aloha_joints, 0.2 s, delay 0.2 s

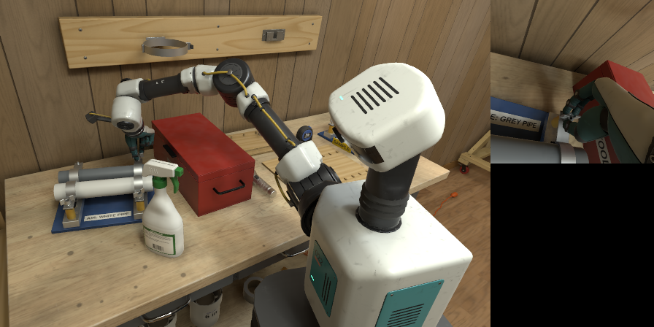R joints -26 124 66 -87 71 -85, 430 -642 94, 1 -2 -100, -21 -98 2, 8, tips 14 35 124, 24 56 125, 6 60 124, -10 43 56, -22 42 51. Torso joints 269. Base. Camera 347 321 666, -24 -81 -53, -97 23 8
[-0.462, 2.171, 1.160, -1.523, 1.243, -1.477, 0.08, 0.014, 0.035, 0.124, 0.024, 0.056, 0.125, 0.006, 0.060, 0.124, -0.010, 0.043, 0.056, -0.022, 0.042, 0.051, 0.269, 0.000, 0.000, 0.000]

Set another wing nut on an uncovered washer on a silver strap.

[-0.730, 2.298, 0.864, -1.214, 1.445, -1.269, 0.00, 0.016, 0.051, 0.119, 0.022, 0.050, 0.123, 0.005, 0.052, 0.121, -0.010, 0.043, 0.056, -0.021, 0.041, 0.051, 0.269, 0.000, 0.000, 0.000]
